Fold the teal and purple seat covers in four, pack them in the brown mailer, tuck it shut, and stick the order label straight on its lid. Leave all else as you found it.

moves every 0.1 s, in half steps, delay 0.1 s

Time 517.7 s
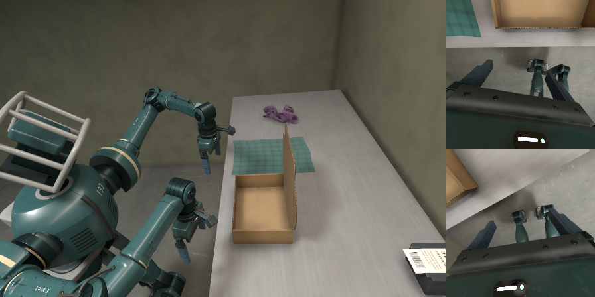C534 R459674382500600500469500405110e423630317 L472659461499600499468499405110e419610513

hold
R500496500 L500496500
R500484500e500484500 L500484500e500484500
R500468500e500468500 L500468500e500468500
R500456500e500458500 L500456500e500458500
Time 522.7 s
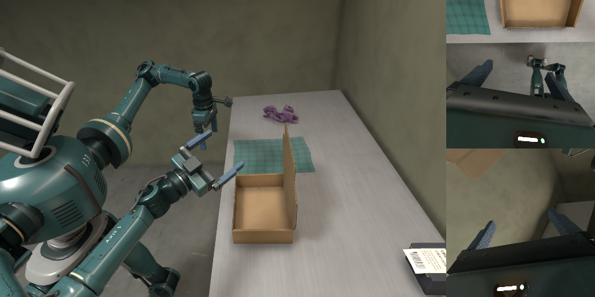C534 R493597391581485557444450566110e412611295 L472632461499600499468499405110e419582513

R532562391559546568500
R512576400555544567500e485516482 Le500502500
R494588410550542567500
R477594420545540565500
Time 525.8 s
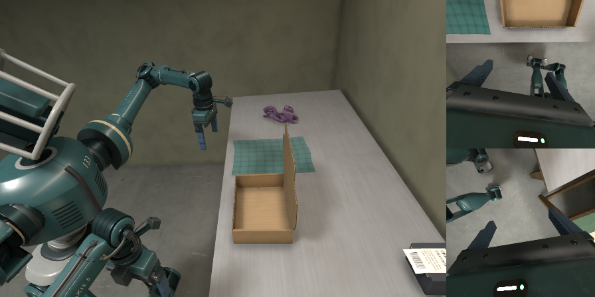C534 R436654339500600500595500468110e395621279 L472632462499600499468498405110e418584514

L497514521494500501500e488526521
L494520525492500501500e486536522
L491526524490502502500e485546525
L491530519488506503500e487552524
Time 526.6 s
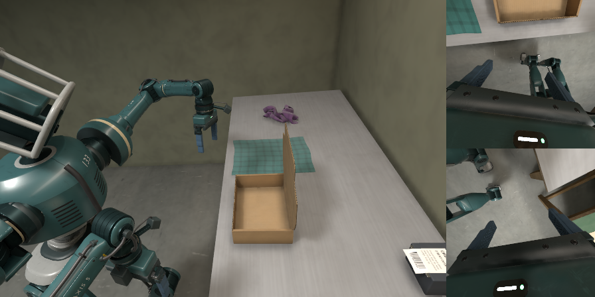C534 R436654339500600500595500468110e395621279 L469644469495598482462481410110e414603523

L493548461484526503500e521582497
Re503504501 L491546447484532503500e532580488
L492542433485536500500e542576476
L495534421486542498500e551568468
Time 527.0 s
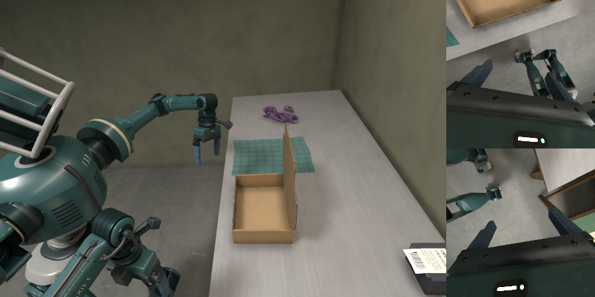C534 R436655339500600500595500468110e396622279 L467655457487595471441468425110e421624521

L493526413488544497500e558560458
L492516405490548493500e566546448
L488510402493550490500e569532440
L487502405497552488500e570520435
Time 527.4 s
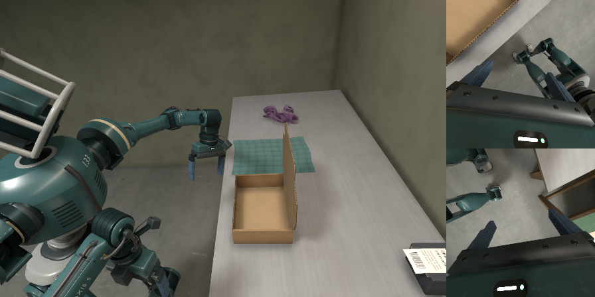C534 R436655339500600500595500468110e396622279 L466660440480593470420467450110e431633513

L485498410500552487500e568506432
L483494415503550483500e563494432
L482488422504548480500e559482431
L483486433509546481500e552480435
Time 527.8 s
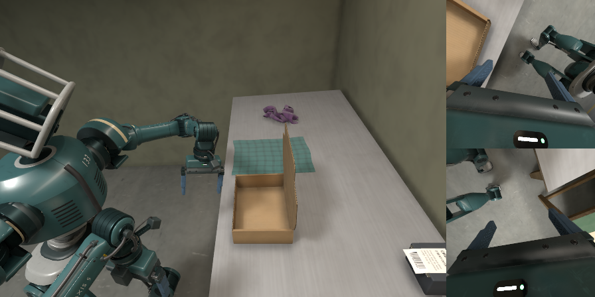C534 R436655339500600500595500468110e396622279 L462659419482596480403479489110e449634495

L482488442510542482500e545472435
L484488450510538482500e537466441
L488490459511532482500e531468447
L490490467510528484500e524468452
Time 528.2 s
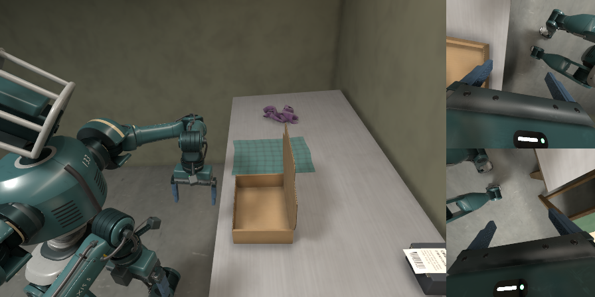C534 R436654339500600500595500468110e396622279 L459656409490599492401491514110e457629484

L491492476509524487500e517472466
L494492481506518489500e512476473
L494496487505512491500e508482483
L498498495503506497500e504490489
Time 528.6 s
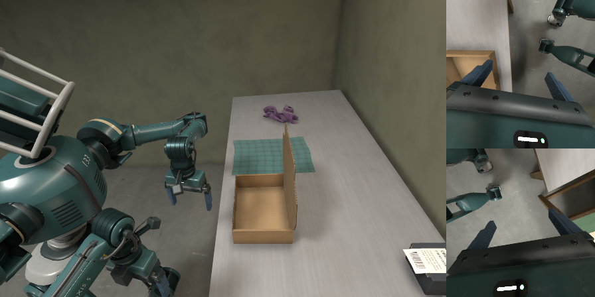C534 R436655339500600500595500468110e396622279 L457655403500600500405500531110e461622475

L499498498502502499500
hold
L500500500
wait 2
B500501500
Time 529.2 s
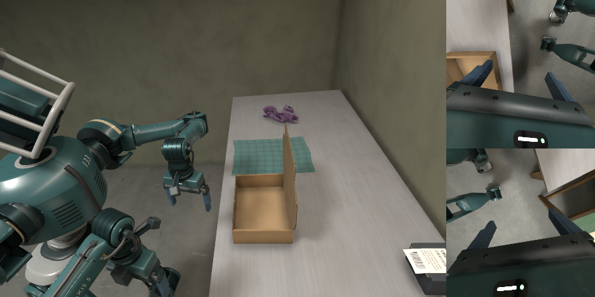C534 R436655339500600500595500468110e396622279 L457655403500600500405500532110e461622474

B501503501
R500500500 B501505501
B502508502
B502510502
